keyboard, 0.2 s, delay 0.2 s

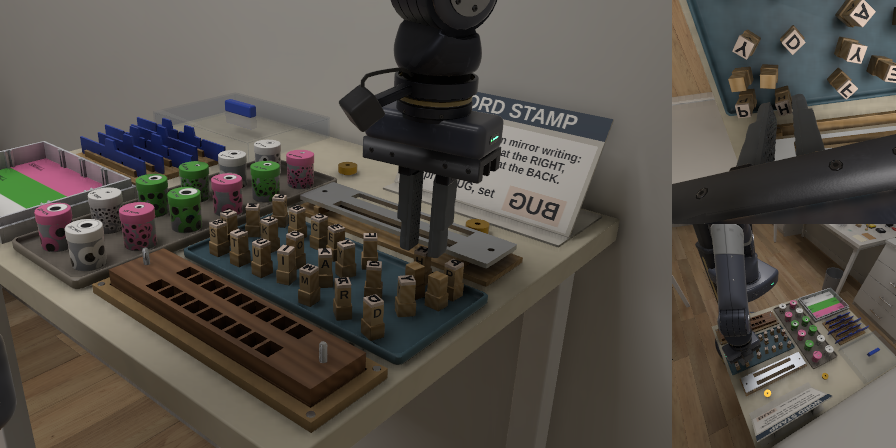R 83 283 590, -1 100 0, -83 -1 55, 18. Base. Camera 333, 0 41 91, 100 -1 0

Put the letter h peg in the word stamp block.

> f1
